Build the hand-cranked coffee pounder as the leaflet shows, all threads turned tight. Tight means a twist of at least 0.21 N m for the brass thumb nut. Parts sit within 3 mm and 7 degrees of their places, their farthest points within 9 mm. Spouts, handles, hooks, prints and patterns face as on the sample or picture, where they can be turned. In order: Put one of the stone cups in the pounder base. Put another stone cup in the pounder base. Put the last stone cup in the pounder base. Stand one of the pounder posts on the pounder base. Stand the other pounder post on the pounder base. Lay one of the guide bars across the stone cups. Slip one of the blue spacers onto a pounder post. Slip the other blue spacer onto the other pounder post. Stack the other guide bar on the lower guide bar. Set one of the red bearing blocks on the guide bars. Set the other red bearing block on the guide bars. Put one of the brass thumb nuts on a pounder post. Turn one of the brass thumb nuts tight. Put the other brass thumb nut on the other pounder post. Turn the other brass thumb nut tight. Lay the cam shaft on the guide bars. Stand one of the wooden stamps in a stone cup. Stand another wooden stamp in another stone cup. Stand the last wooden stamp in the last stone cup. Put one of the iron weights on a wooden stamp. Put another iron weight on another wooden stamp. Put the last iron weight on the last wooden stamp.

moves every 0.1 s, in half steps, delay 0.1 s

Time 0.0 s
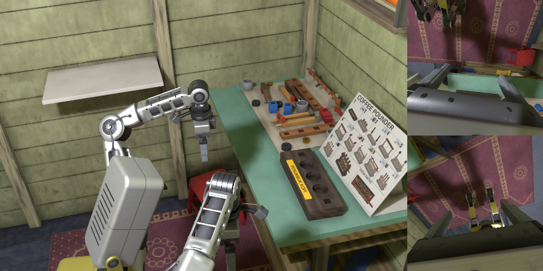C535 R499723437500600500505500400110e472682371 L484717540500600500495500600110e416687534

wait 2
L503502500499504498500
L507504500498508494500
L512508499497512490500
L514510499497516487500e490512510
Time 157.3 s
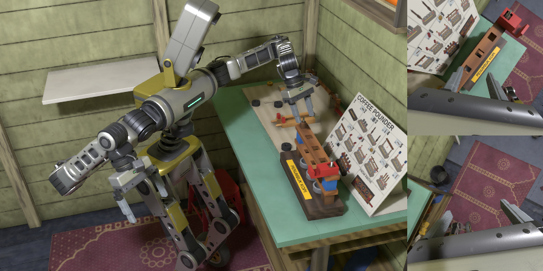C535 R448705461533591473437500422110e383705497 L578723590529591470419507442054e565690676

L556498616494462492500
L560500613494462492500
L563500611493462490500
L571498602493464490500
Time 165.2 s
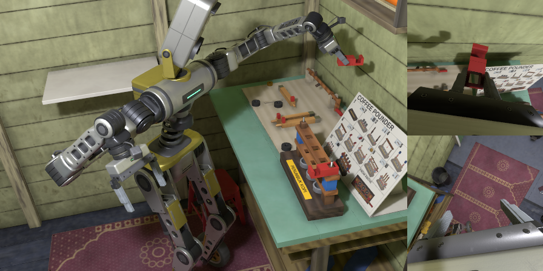C535 R448694461533591473437500422110e383694497 L628696647564576496493500400035e549687697

Re497484502 L500486500e495474504
L500498500
hold
hold
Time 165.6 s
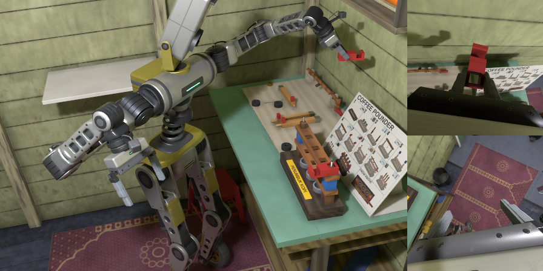C535 R448690461533591473437500422110e382690498 L628692647564576496493500400035e549681697

hold
L492502499500508500500
L482506496500518500500
L468510497500532500500
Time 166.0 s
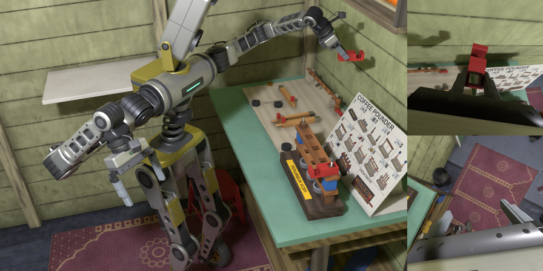C535 R448690461533591473437500422110e382690498 L628692647564576495493500400035e548682698

L455514494500546500500
L445518494500554500500
L440520494500558500500
L438522492500562500500e448520528
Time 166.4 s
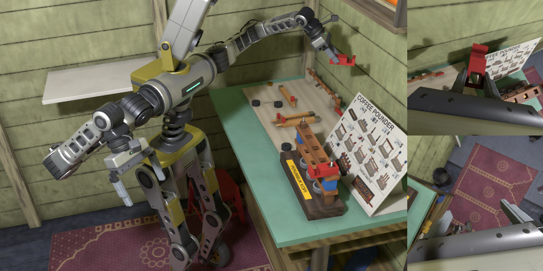C535 R448690461533591473437500422110e382690498 L619695646561576478465500406035e538684705

L437522490500562500500e459522519
L440520488500562500500
L445520484500562500500
L453522478501562502500
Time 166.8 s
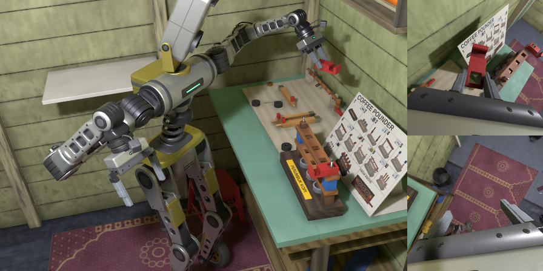C535 R448690461533591473437500422110e383690497 L604700643542576450423500436035e529688710

L458522472501562502500
L460522471500562500500
L461520469500562500500
L462520471502562499500
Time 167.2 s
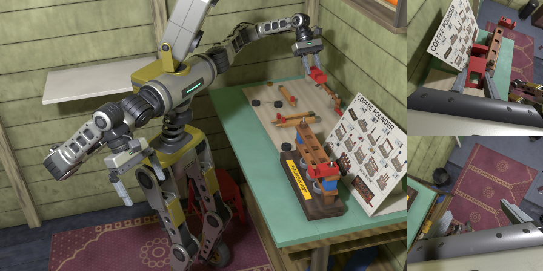C535 R448690461533591473437500422110e383690497 L595704639518576438404500473035e530688709

L461520472502562499500
L461518472500560500500
L464518472500560500500
L468518469500562500500
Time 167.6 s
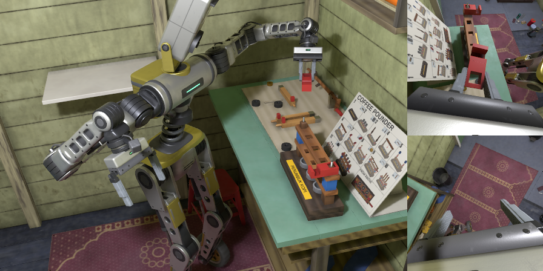C535 R448690461533591473437500422110e383690497 L585709632484577438403500525035e537686706

L475518464500562500500
L481520459500560500500
L487522454500560500500e564482438
L493524452500562500500e566478429
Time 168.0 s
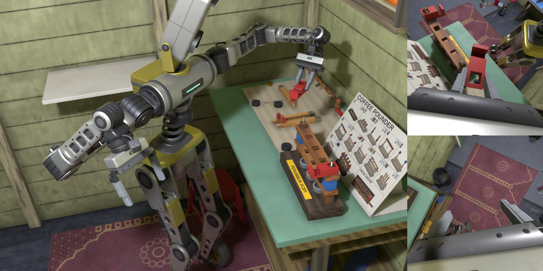C535 R448690461533591473437500422110e383690497 L580713625460577449422500562035e549684697

L495524451500560500500e563482421
L496524452500558500500e558488418
L497524457500554500500
L499530466499542498500
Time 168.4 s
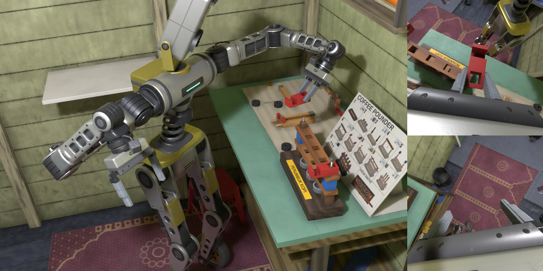C535 R448690461533591473437500422110e382690498 L578719613440576476463500593035e563680680

L499536476499528498500
L499536488502514499500
L499534496502506499500
L502526499
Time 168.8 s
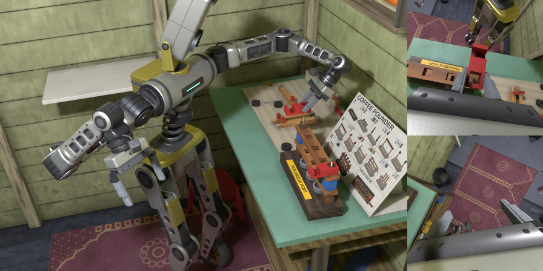C535 R448690461533591473437500422110e382690498 L578726607436577491486500599035e569681669

L503516500
hold
hold
hold
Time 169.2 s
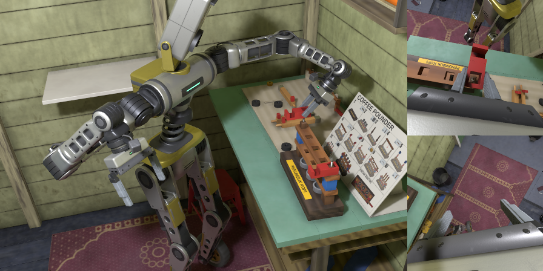C535 R448690461533591473437500422110e382690498 L578730607437577492487500599035e569682668

L498504501498500501500
L497510500
L497518500
L500526500
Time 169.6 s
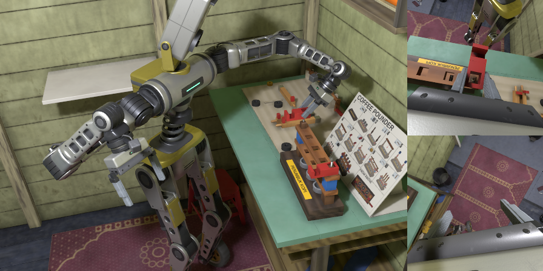C535 R448690461533591473437500422110e382690498 L578732607436577491487500599035e569682669

L500530500
L500526500
L500522500500498500500
L500520500
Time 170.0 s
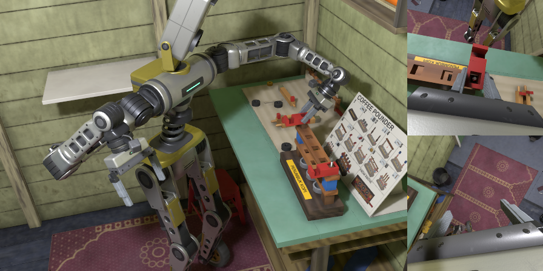C535 R448690461533591473437500422110e382690498 L578738607436576491487500599035e569684668

L500518500
L500518500
L500516500
L500514500
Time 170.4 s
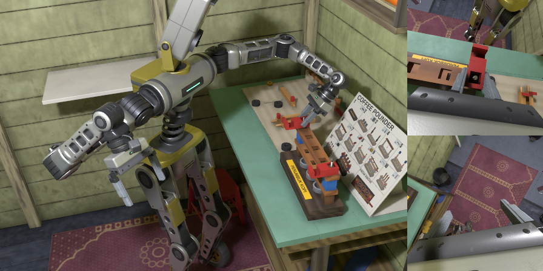C535 R448690461533591473437500422110e382690498 L578742607436576491486500599035e569686668

L500512500
L500508500
hold
L500502500
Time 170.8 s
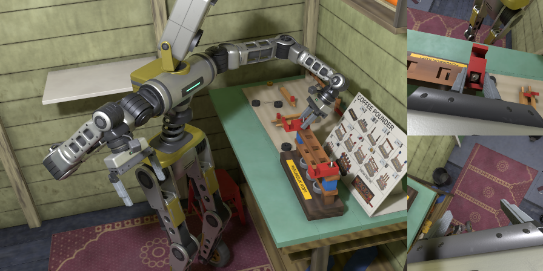C535 R448690461533591473437500422110e382690498 L578744607436576491486500599035e569687668

hold
hold
L500502500500500500510
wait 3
L500494500
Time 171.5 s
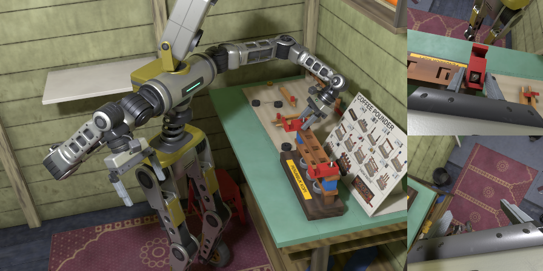C535 R448690461533591473437500422110e382690498 L578744607436576491486500599045e569687668

L500482500
L501464502500498500500e499482506
L502450503502494499500
L505444509506484498500
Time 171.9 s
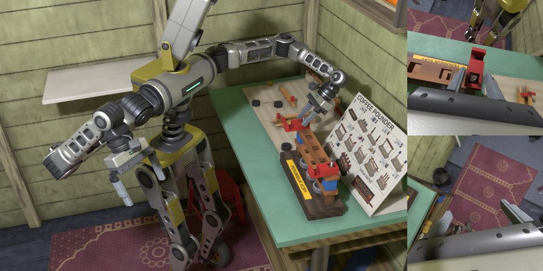C535 R448690461533591473437500422110e382690498 L578738608436576490485500599045e569685668

L508446517512472496500
L511454524517460492504
L512462529520450490500
L514470532521446491500
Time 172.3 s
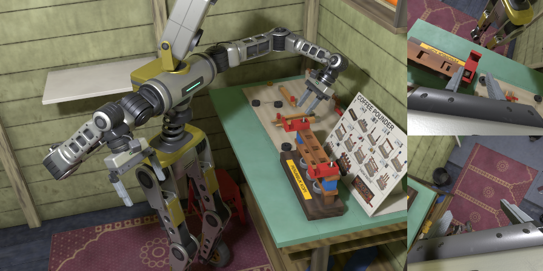C535 R448690461533591473437500422110e382690498 L580728612443581483461492592049e566681675

L516478533521444491500
L517486535523444490500
L517492535523444490500
L517498535523444490500
